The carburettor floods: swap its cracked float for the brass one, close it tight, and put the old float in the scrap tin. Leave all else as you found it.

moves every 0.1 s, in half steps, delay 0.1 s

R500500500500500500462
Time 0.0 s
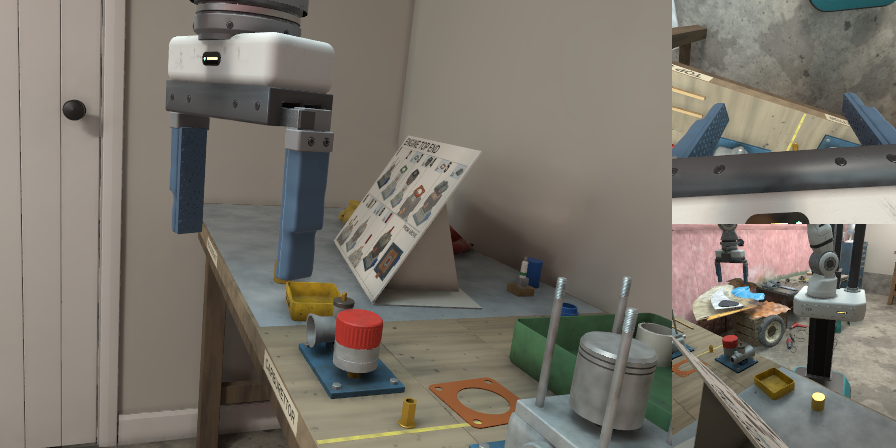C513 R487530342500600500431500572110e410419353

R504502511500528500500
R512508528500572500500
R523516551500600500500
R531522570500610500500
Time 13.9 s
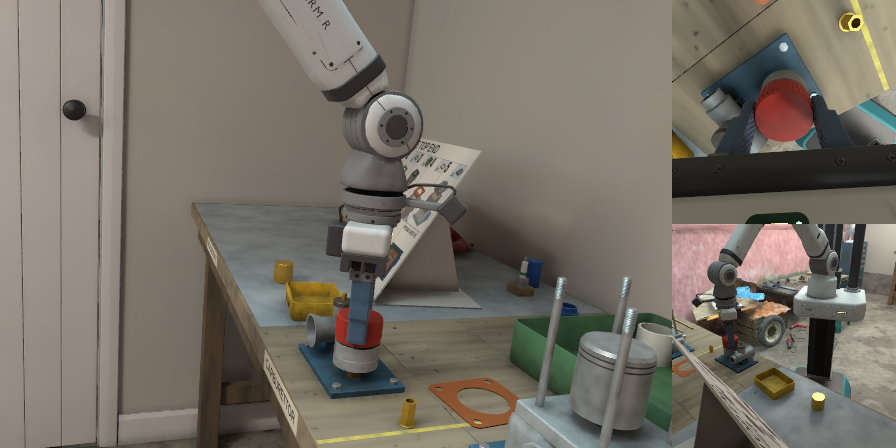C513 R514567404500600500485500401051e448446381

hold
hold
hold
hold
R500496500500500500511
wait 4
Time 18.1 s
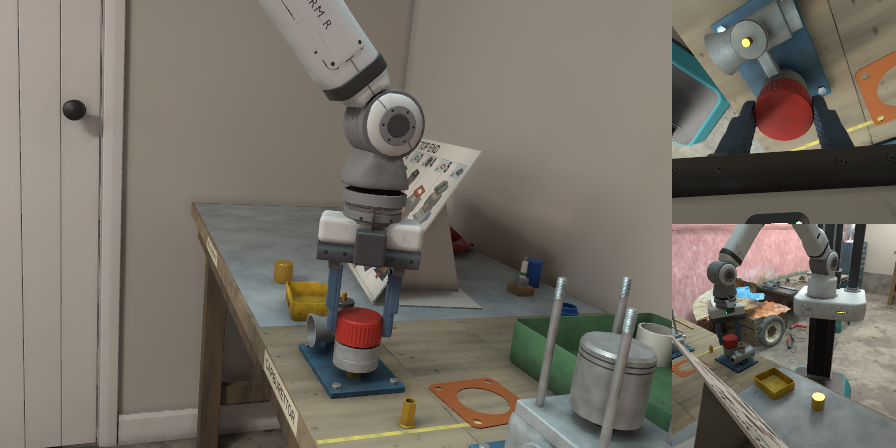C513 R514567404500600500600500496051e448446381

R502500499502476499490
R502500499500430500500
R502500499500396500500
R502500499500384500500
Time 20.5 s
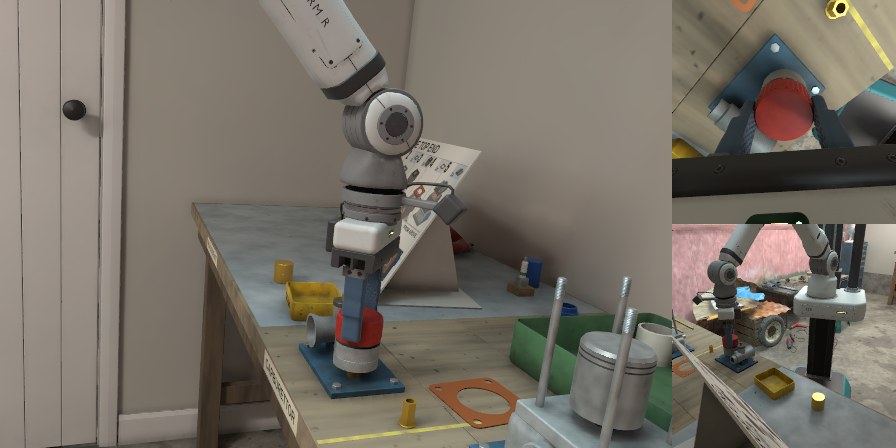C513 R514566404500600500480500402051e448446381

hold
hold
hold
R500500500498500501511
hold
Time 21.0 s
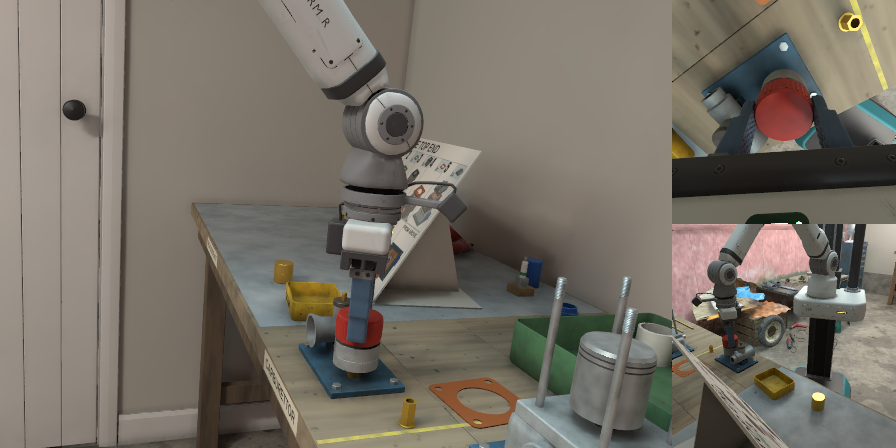C513 R514566404500600500485500401051e448446381

hold
hold
R500498500500526500500
R500498500500570500500
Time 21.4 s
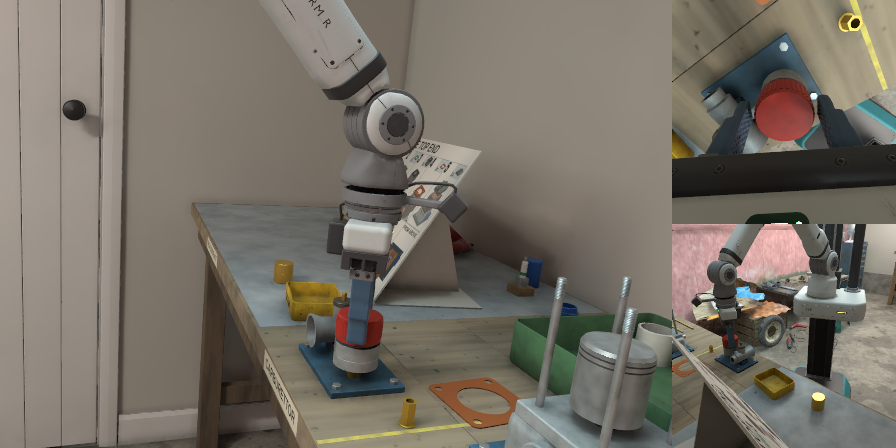C513 R514566404500600500479500402062e448446381

R500500500500602500500
R499500498500614500500
R499500498500616500500
R500498500500616500500
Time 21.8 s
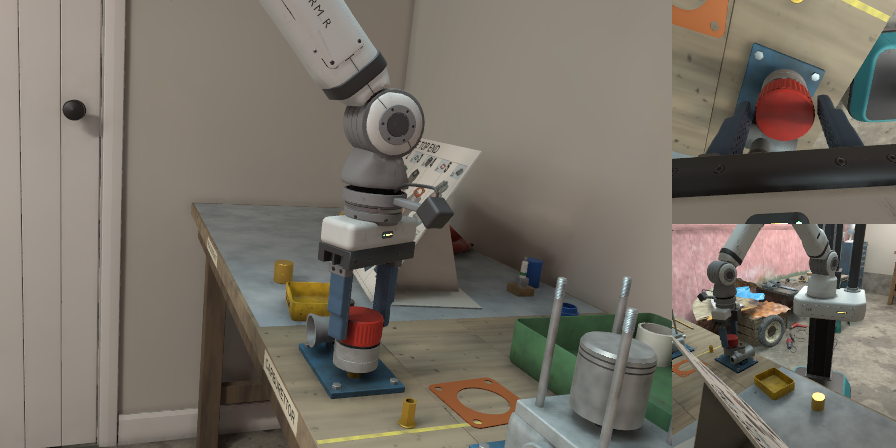C513 R514566404500600500411500454062e448446381

R500500500500616500500
R500500500500616500500
R500500500500614500500
R500500500500614500500
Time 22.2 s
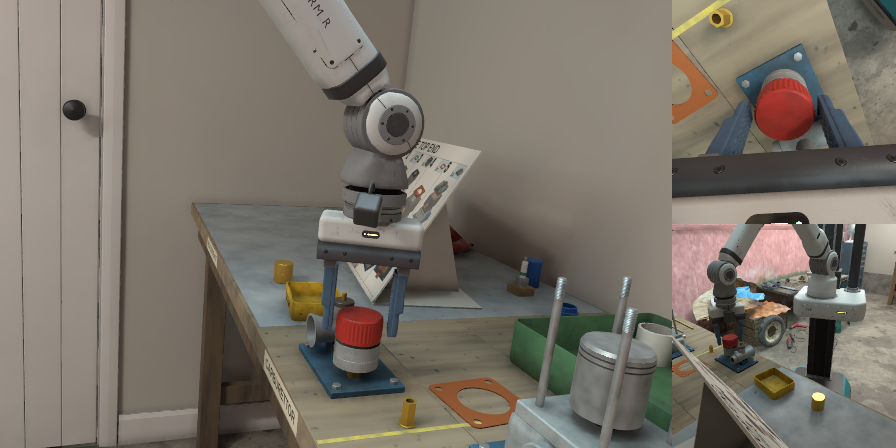C513 R514566404500600500406500535062e448446381

R500500500498616501500
R500500500498616501500
R500498500500616500500
R500498500500616500500
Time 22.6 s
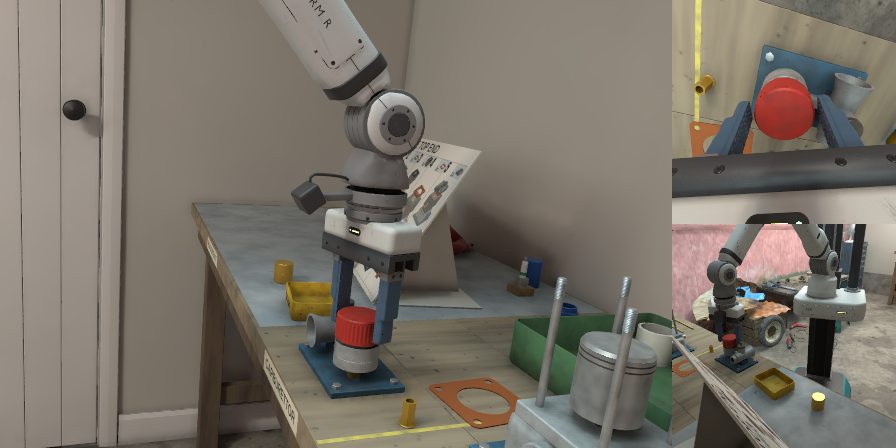C513 R514566404500600500455500589062e448446381

R499500498500616500500
R500500500500614500500
R500500500500614500500
R500498500500616500500
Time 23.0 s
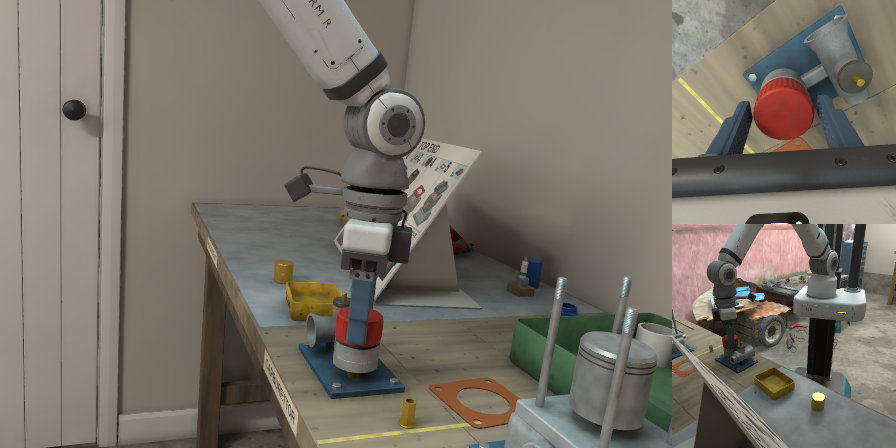C513 R514566404500600500535500594062e448446381

R500500500500616500500
R500500500500616500500
R500500500499616498500
R500500500499614498500
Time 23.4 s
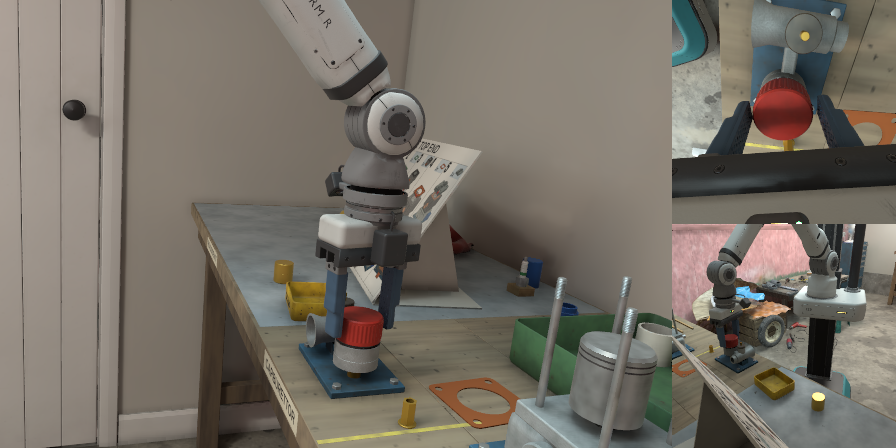C513 R514566404500600500593500536062e448446381

R498500501500590500500
R500500500500546500500
hold
hold
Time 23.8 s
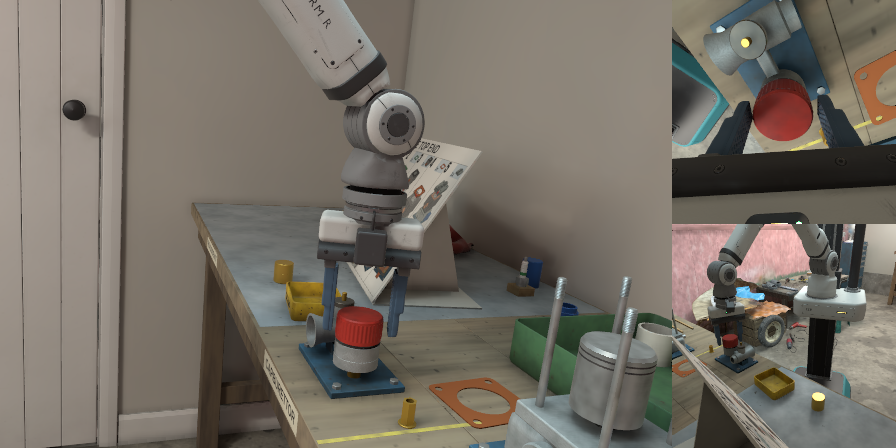C513 R514567404500600500600500495062e448446381

R499498498500500500460
R499498498500500500460
R500500500500500500460
R500500500500500500460
R501500502500500500490
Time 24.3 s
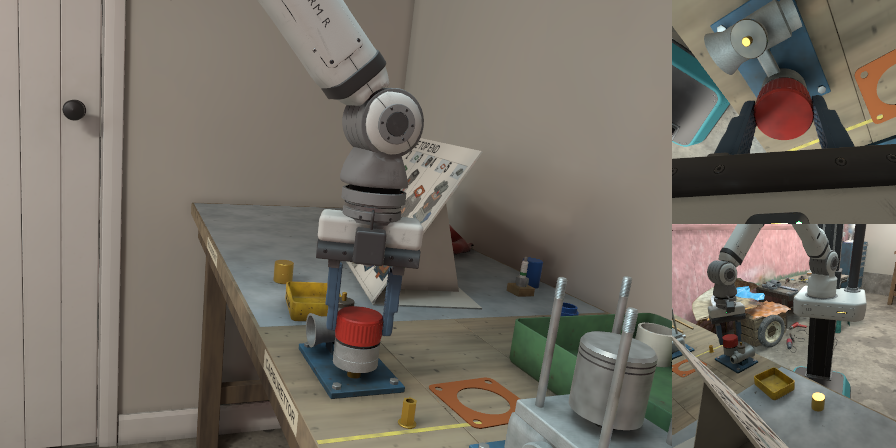C513 R514566404500600500600500495051e448446381

R501500502500500500490
R501500502500474500490
R501500502500430500500
R501500502500396500500
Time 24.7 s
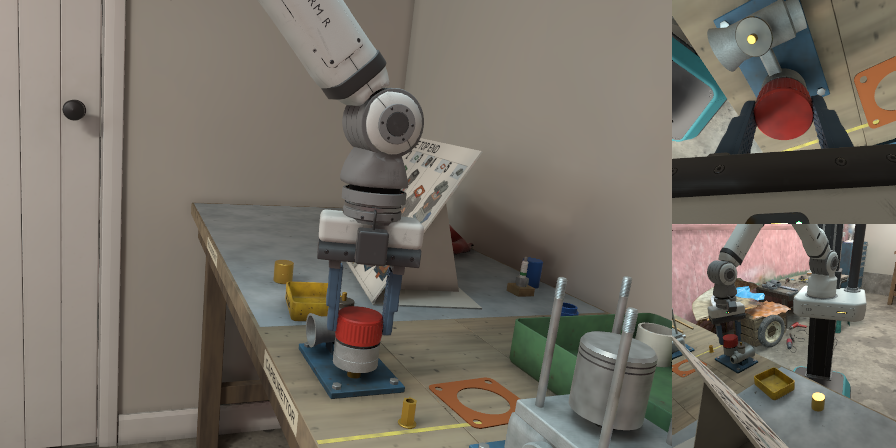C513 R514566404500600500599500517051e448446381

R501500502500384500500
R501500502501384502500
R500500500501384502500
R500500500501382502500
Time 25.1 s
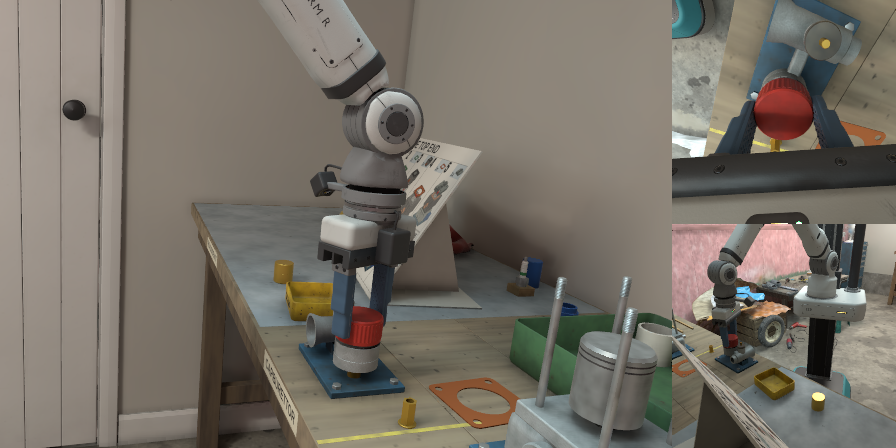C513 R514566404500600500554500584051e448446381

R500500500501382502500
R500500500500384500500
R500500500500386500500
R500500500500384500500
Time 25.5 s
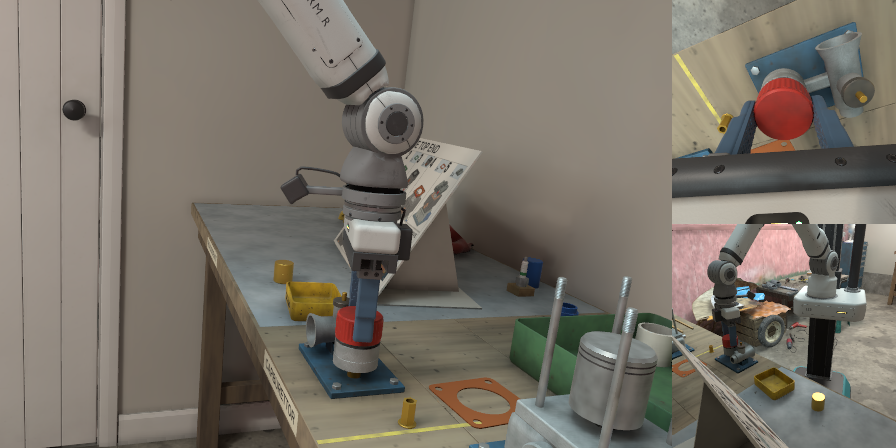C513 R514566404500600500473500596051e448446381

R500500500500384500500
R500500500500384500500
R500500500500384500500
R500500500500384500500
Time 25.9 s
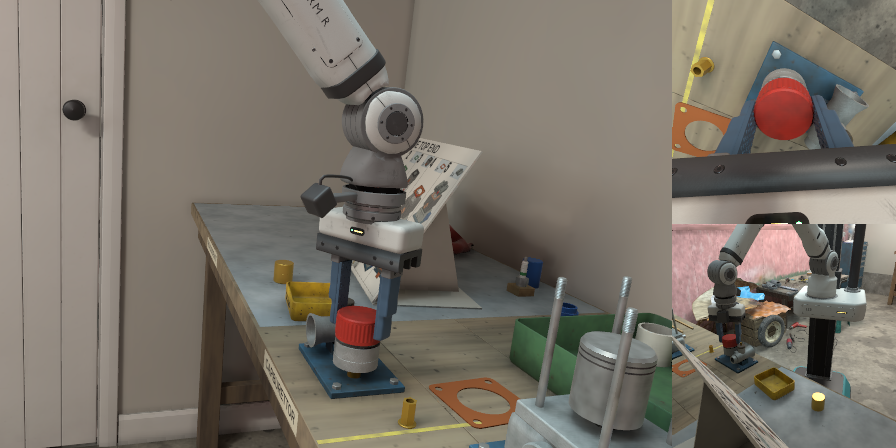C513 R514566404500600500406500534051e448446381

R502500499500384500500
R502500499500386500500
R502500499500386500500
R502500499500384500500
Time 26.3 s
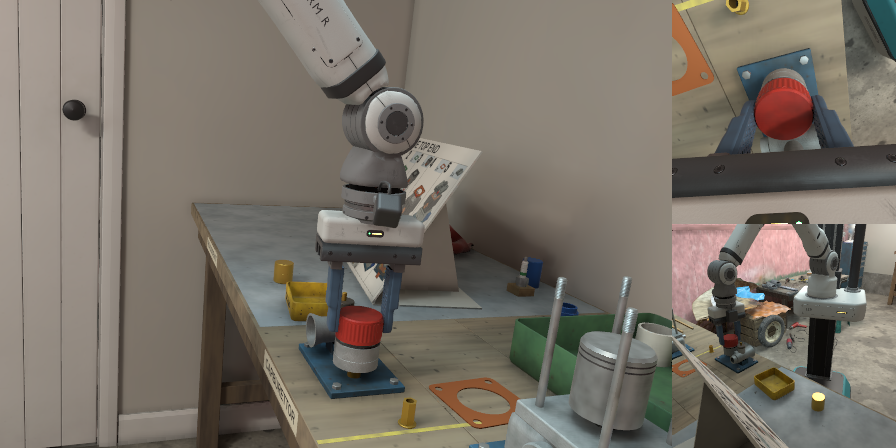C513 R514566404500600500407500463051e448446381

R502500499500384500500
R502500499500384500500
R502500499500384500500
R502500499500410500500
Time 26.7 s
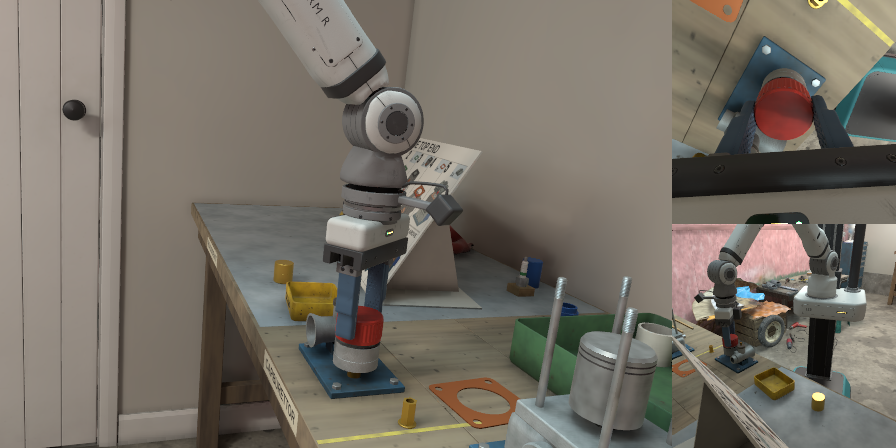C513 R514566404500600500466500406051e448446381

R500500500500454500500
hold
hold
hold
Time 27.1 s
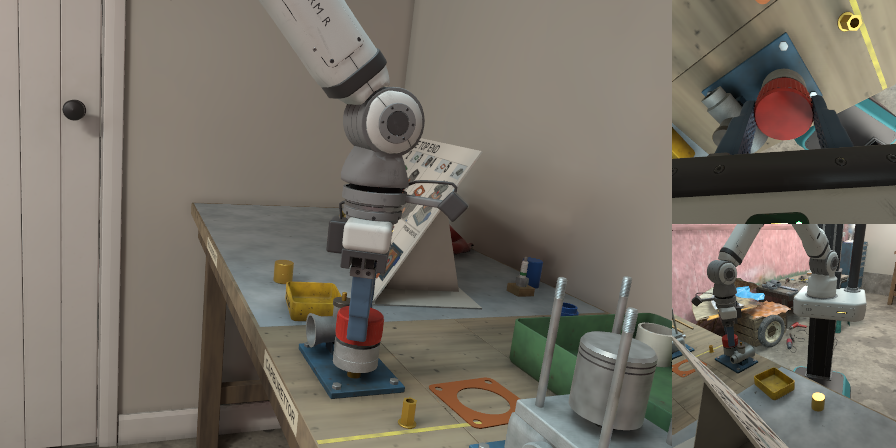C513 R514566404500600500485500401051e448446381

hold
hold
R500502500
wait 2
R500492500
R500484500
R500484500
hold
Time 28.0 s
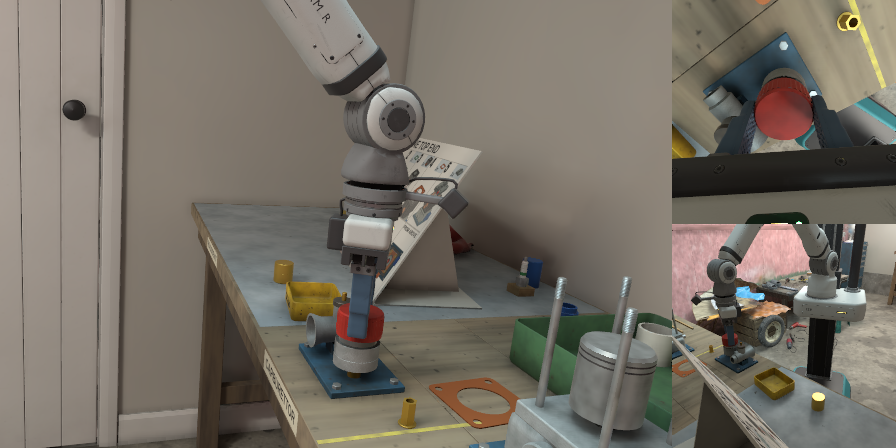C513 R514564404500600500485500401051e447445381

hold
hold
R500482500
R504464502
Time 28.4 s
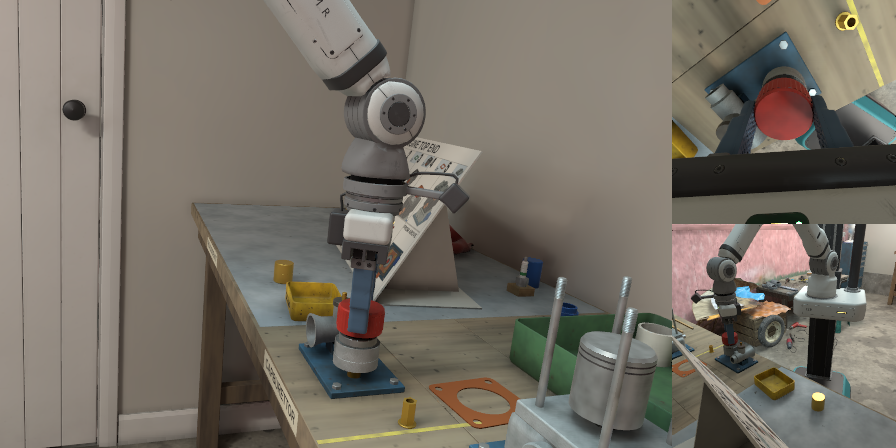C513 R514563404500600500485500401051e447444381

R513452514
R525454531
R544468551
R556486564
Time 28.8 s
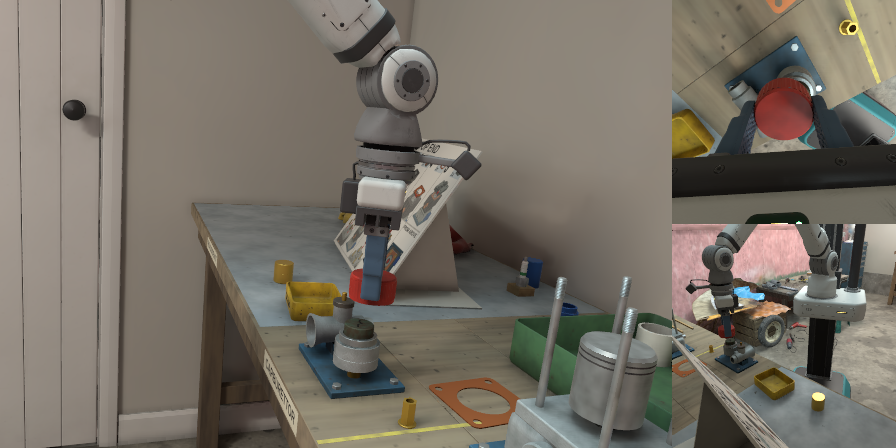C513 R519554410500600500485500401051e446444383

R558512568
R551534560
R538562545
R525582531
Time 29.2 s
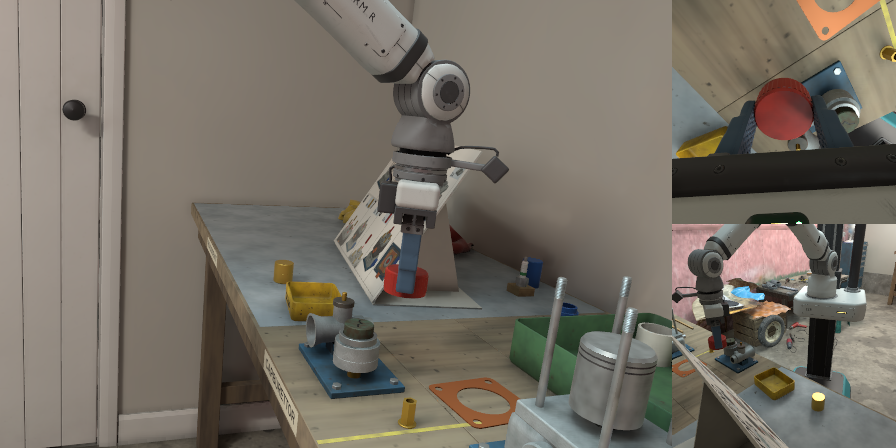C513 R530560423499600500485500401051e455458390

R515586517
R507576508
R501558502
R500542500
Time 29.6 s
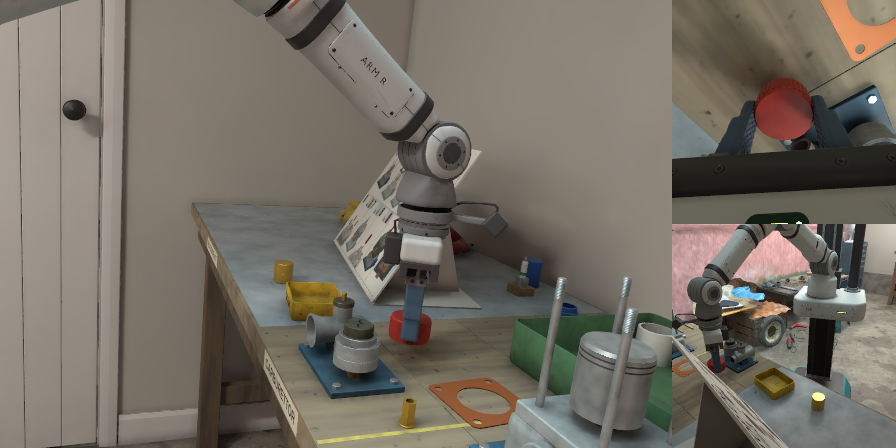C513 R532577425500600500485500401051e460468393

R500528500
R500518500500500500515
hold
hold
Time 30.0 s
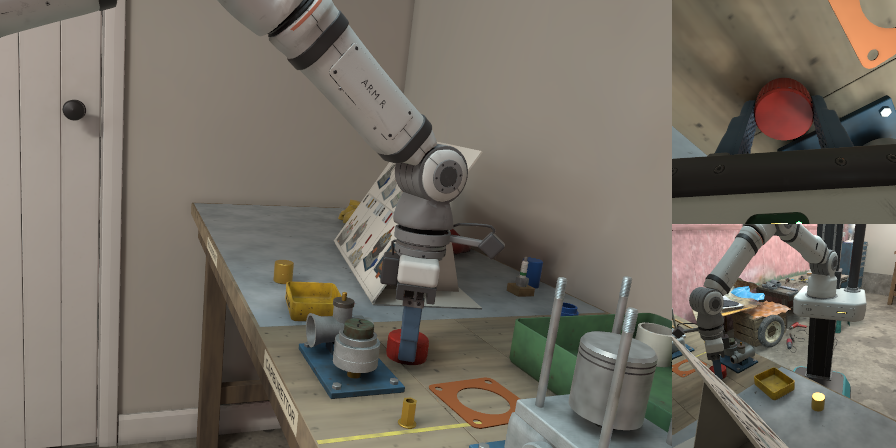C513 R532580425500600500485500401054e461470394

hold
hold
hold
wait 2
R499480498
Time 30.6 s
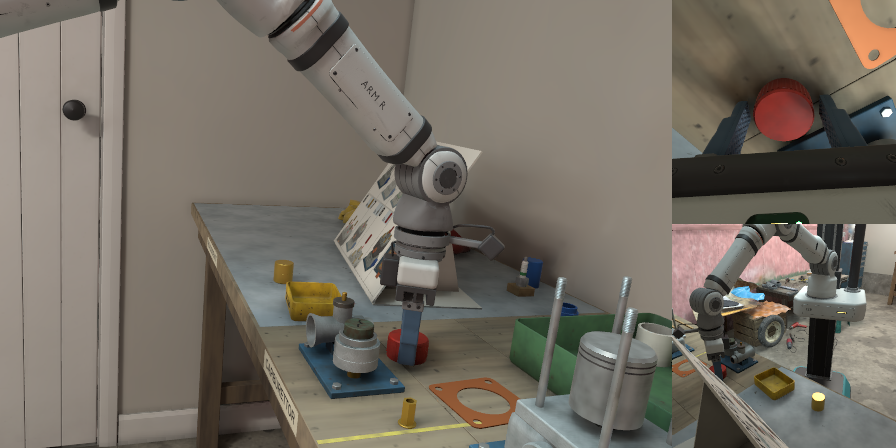C513 R532581425500600500485500401066e461470394

R499458498500500500486
R498430497
R492416491
R480414477
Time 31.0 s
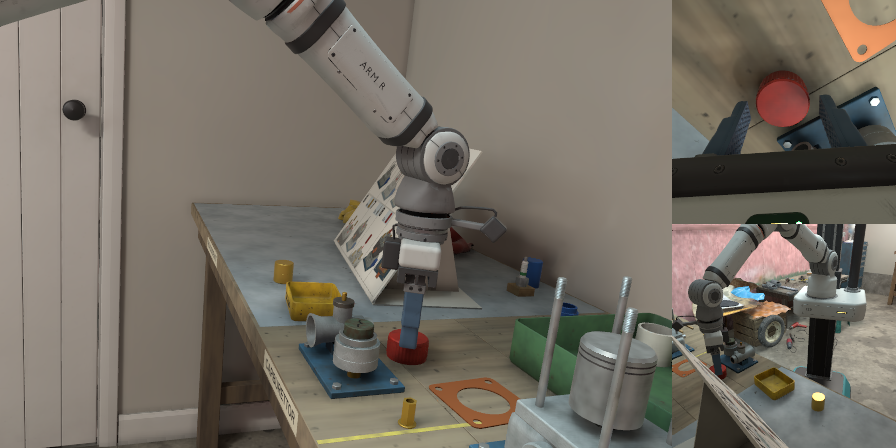C513 R532570425500600500485500401058e457463392

R464426458
R451452440
R443478431
R444494436
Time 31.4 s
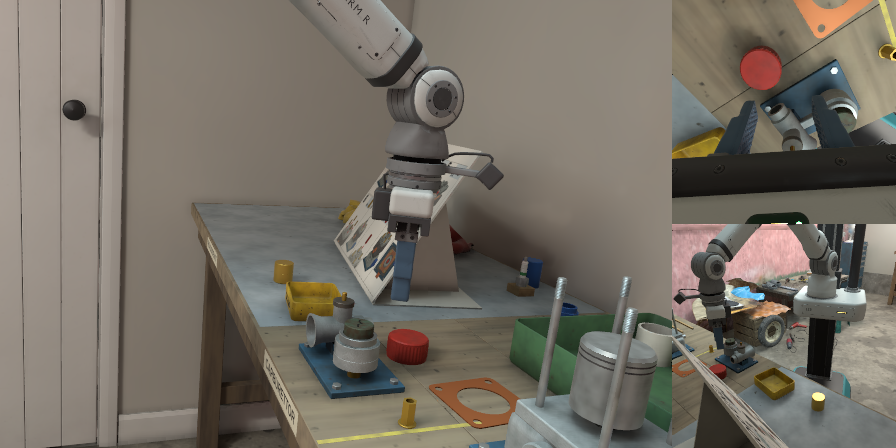C513 R523558415500600500485500401052e449448385

R453498447
R467500464
R480500477
R491500489
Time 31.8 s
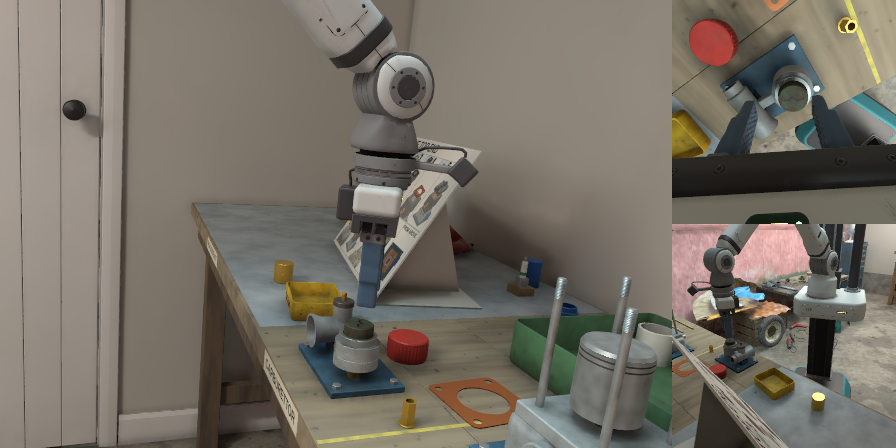C513 R514557405500600500485500401052e445442380

hold
hold
R500500500
R500502500
R500514500
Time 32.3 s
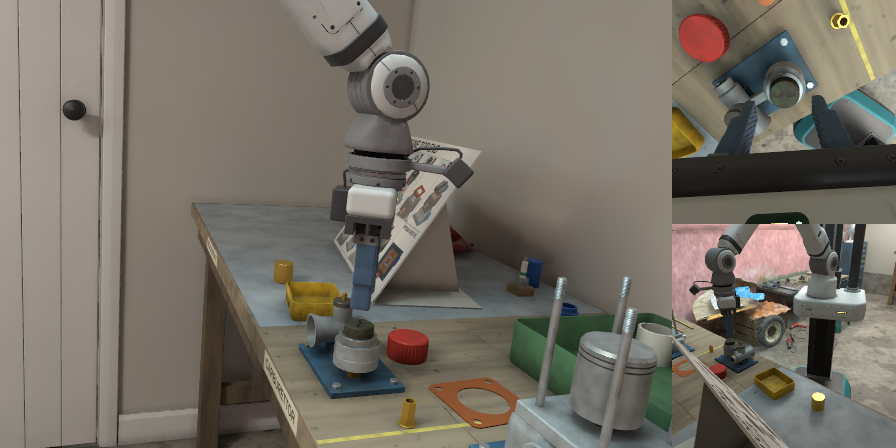C513 R514557404500600500485500401052e444442380

R500528500
R500536500
R500534500
R499526498
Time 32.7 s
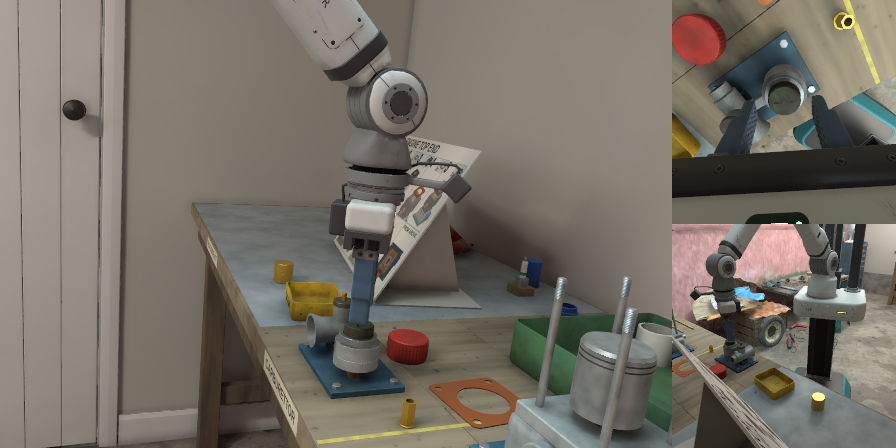C513 R514563404500600500485500401052e447445381

R500518500
R500508500
hold
hold
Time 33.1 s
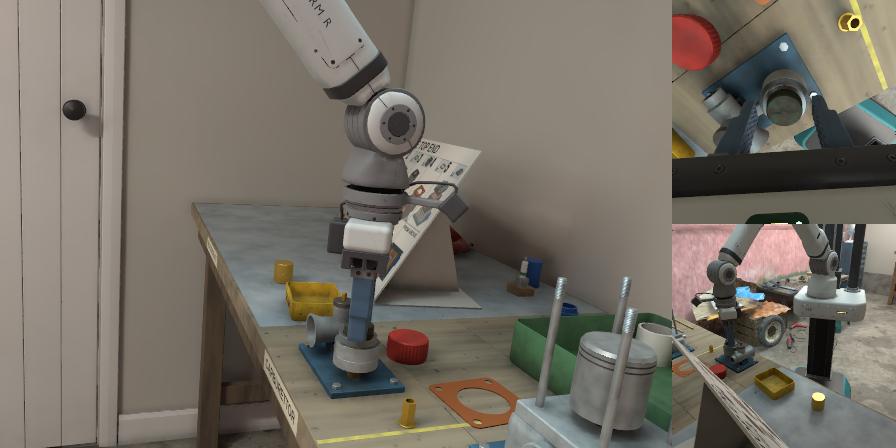C513 R514566404500600500485500401052e448446381

R499500498500500500460
R500500500500500500460
R500500500500500500460
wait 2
R500498500500500500460
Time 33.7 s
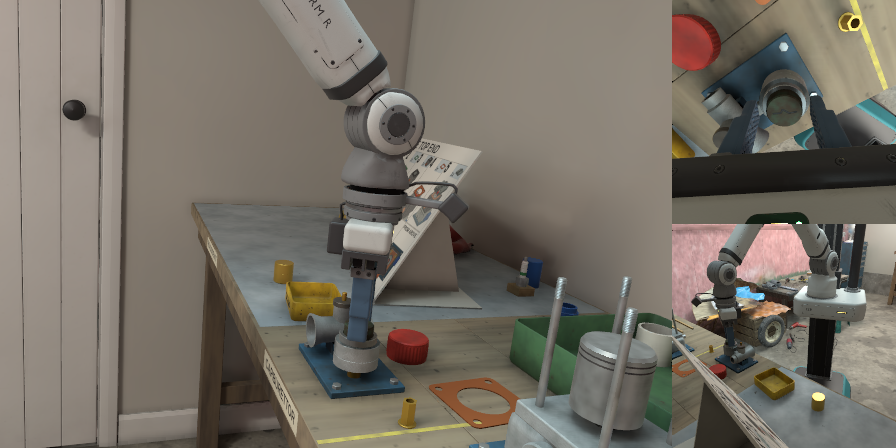C513 R514566404500600500485500401039e448446381

R500498500500500500461
hold
hold
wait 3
R500482500
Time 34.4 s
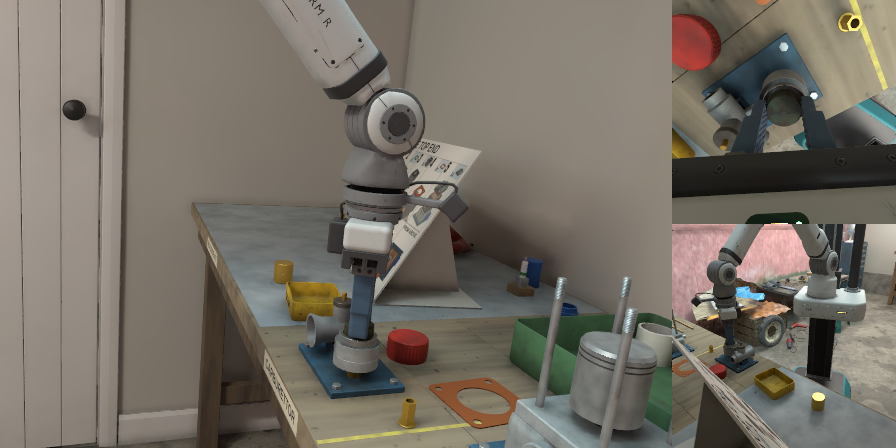C513 R514566404500600500485500401032e448446381

R500462500
R498442501500510500500
R497432506500518500500
R493432527500524500500
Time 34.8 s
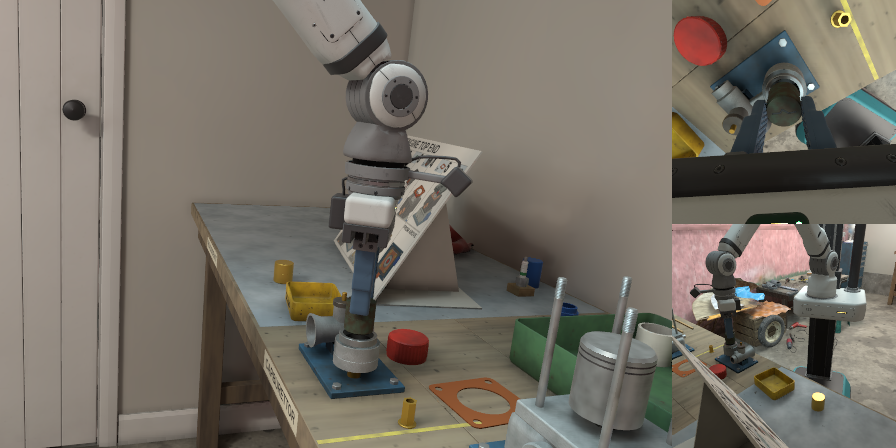C513 R514556405500600500479500402032e444441380

R486440552500524500500
R478462578500524500500
R474484594500524500500
R475510596500524500500
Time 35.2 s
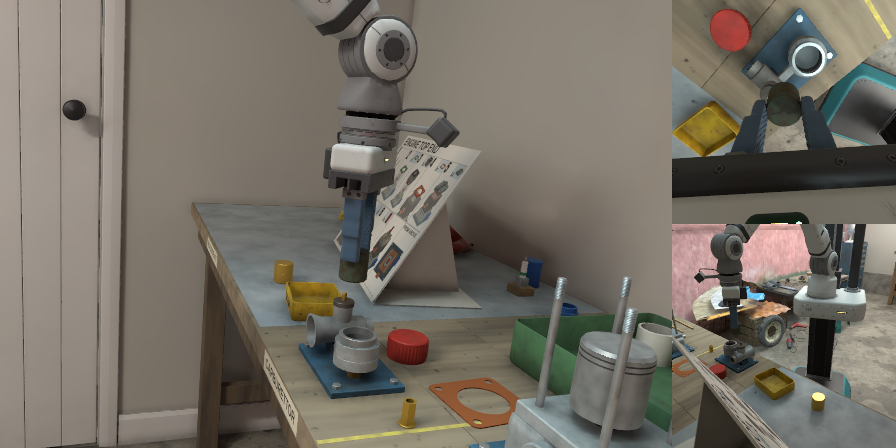C513 R510547420500600500462500408032e439439386

R477534588500522500500
R482562568500522500500
R487582549500524500500
R493588527502524499500
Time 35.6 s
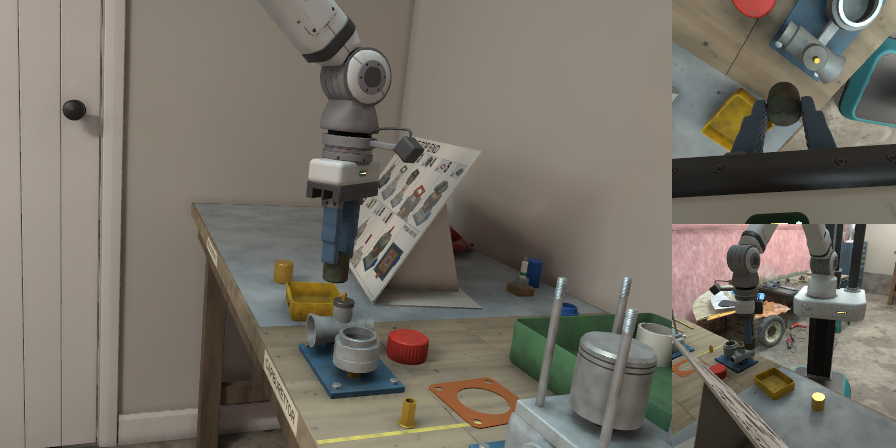C513 R506559435500600499447499415032e441446396

R496582514502524499500
R498564504502524499500
R500548500500522500500
R501532497500514500500
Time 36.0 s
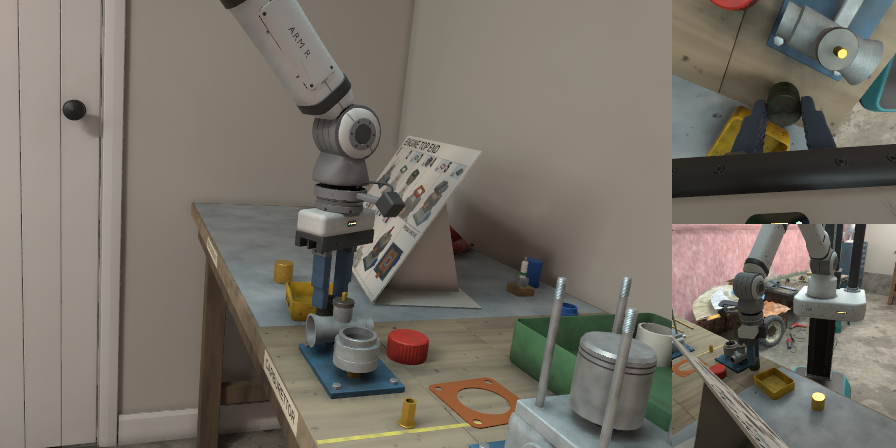C513 R506573436500600500433500426032e446453399

R499520498500506500518
hold
R500502500
hold
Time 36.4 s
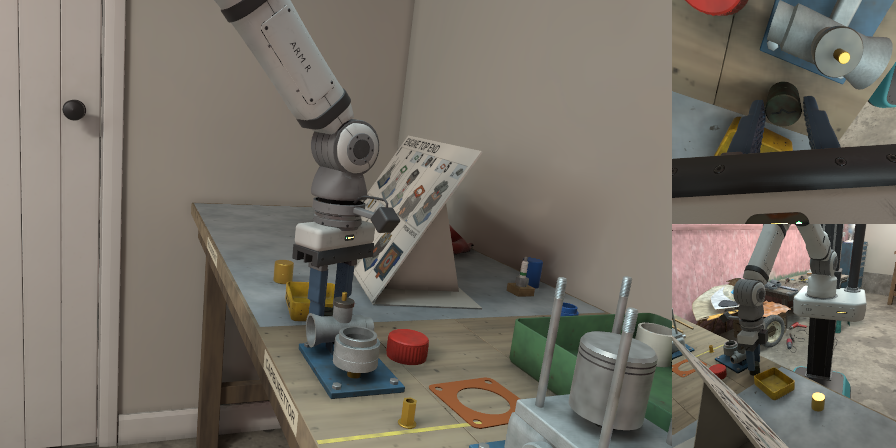C513 R506576436500600500431500428045e447454400

hold
hold
hold
hold
R498480501
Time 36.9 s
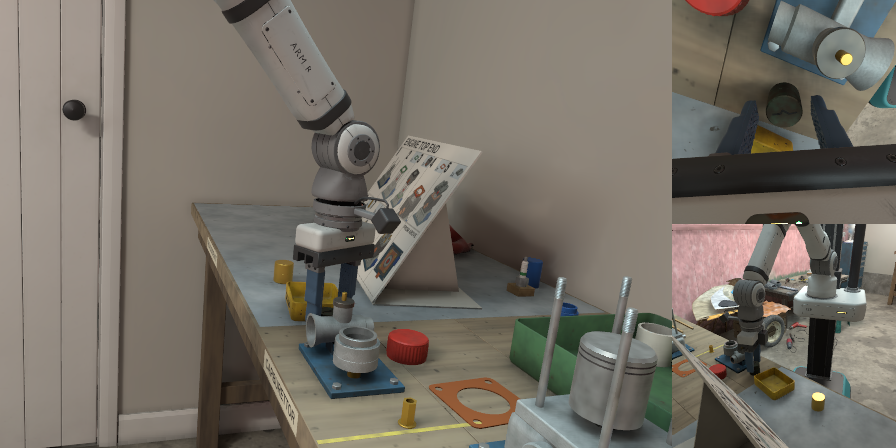C513 R506576436500600500431500428050e447454400

R499464505500500500506
R493458523
R484466544
R475478572
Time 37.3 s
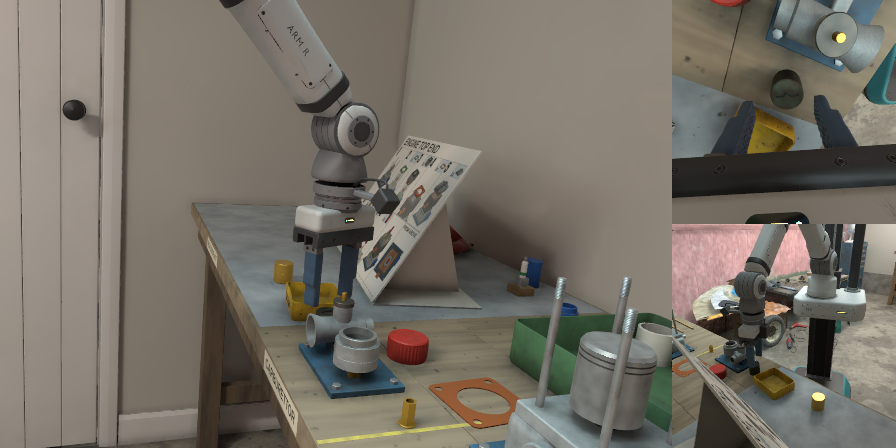C513 R504568441500600500431500428056e444451401

R468490588
R465498599
R466500601
R464500600
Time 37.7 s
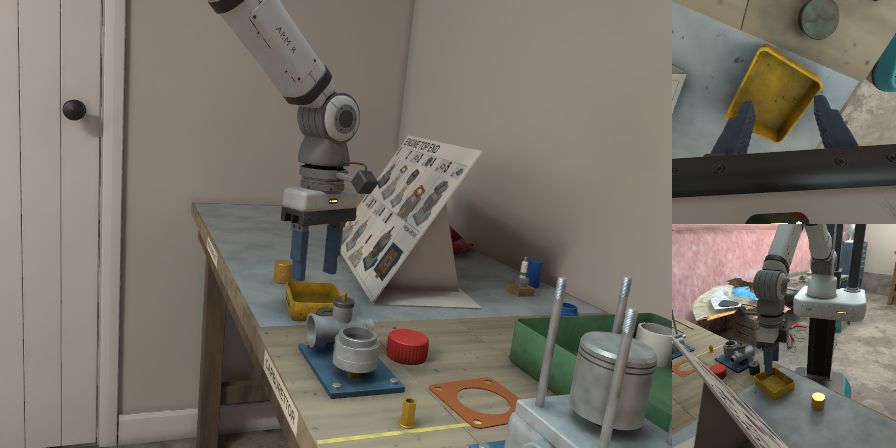C513 R497567461500600499431500428056e440455411

R465500599
R465500599
R467500594
R471500582
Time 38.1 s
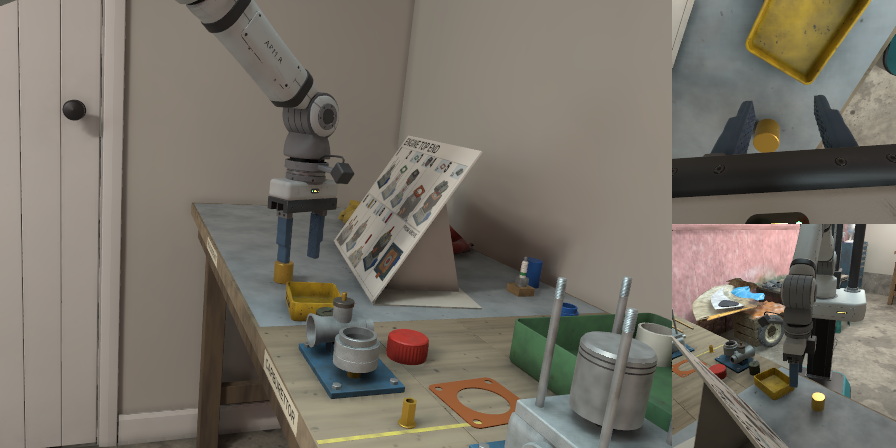C513 R490567481500600499431500428056e436462421

R477502564
R486506543
R490506527
R495504512
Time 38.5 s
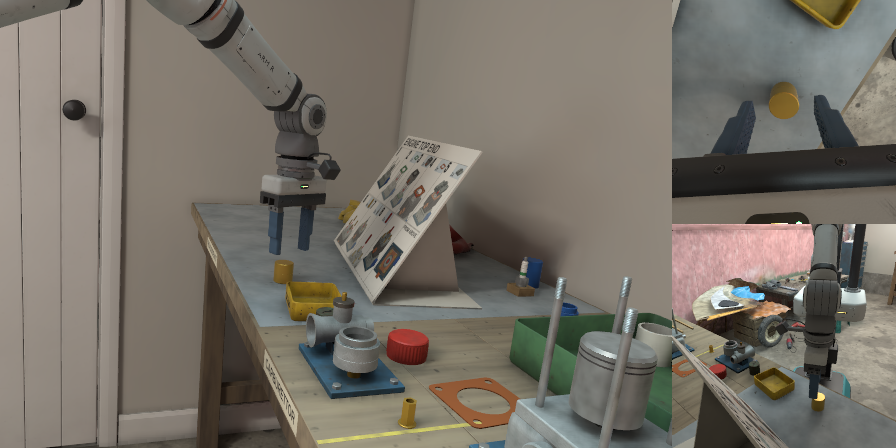C513 R487568492500600499431500428056e435468427

hold
hold
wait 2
R495512503
R490524503
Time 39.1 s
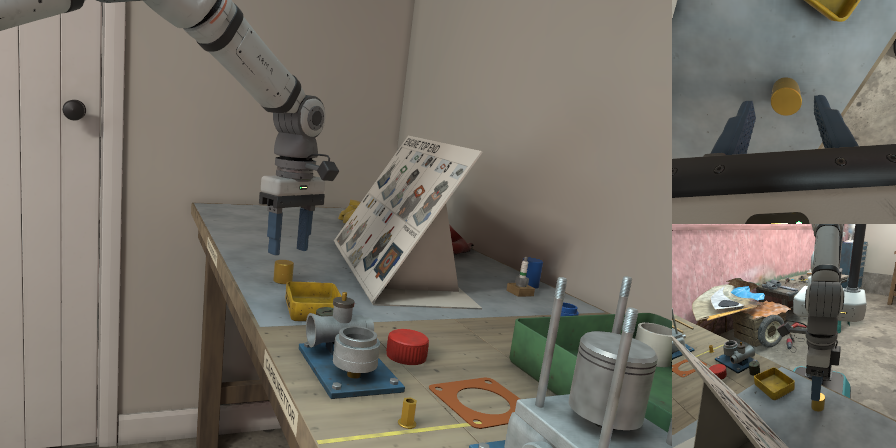C513 R487569492500600500431500428056e435468427

R492530502
R496526500
R500520500
R500514500
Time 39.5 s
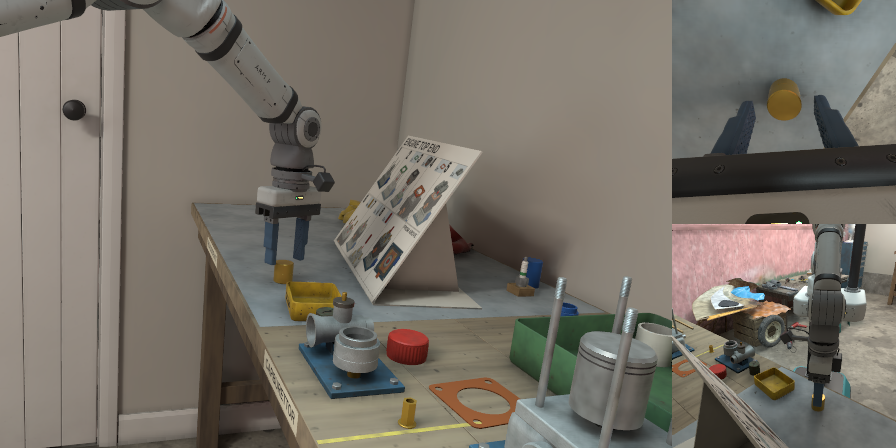C513 R485574493500600500431500428056e435471429

hold
R499502498
R500500500500500500460
R500500500500500500460
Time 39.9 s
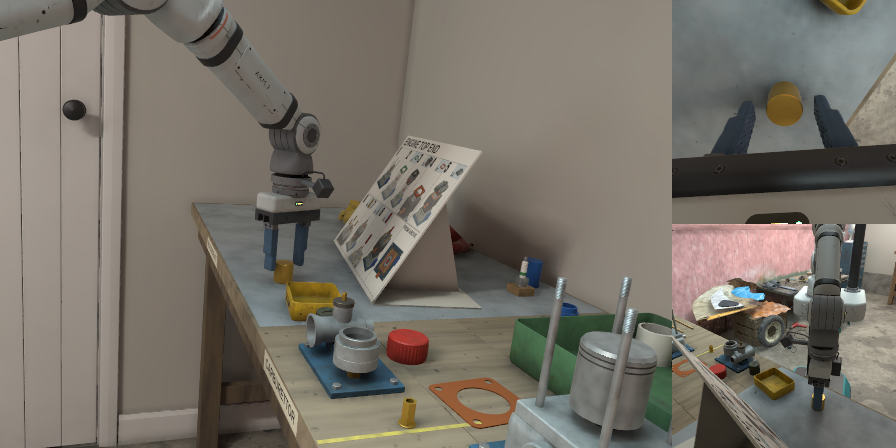C513 R485576493500600500431500428056e435472429

R500500500500500500460
R499498498500500500460
R500498500500500500461
hold
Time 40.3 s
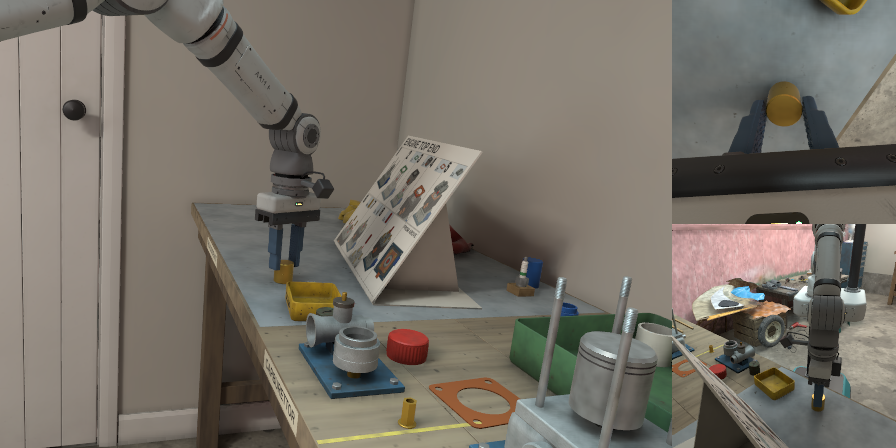C513 R485576493500600500431500428033e435472429

R500500500
hold
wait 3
R499480498500494500500
R501458497500488500500
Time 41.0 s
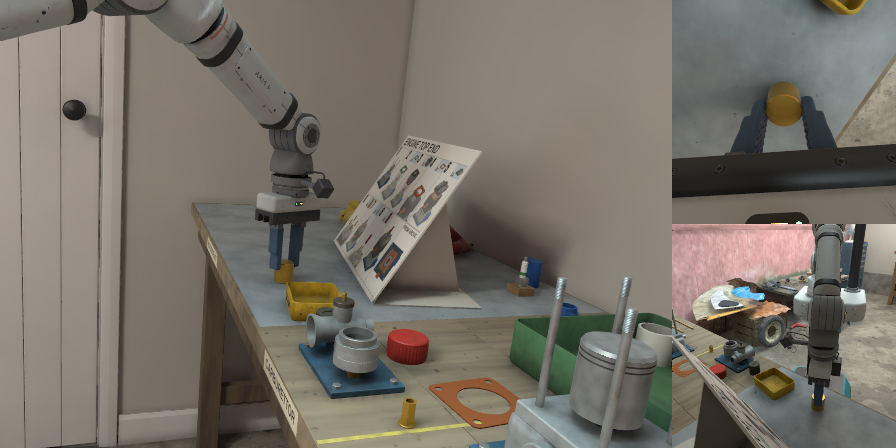C513 R485576493500600500431500427032e435471429

R505432488500486500500
R508418474500486500500
R515414454500486500500
R520424435500486500500
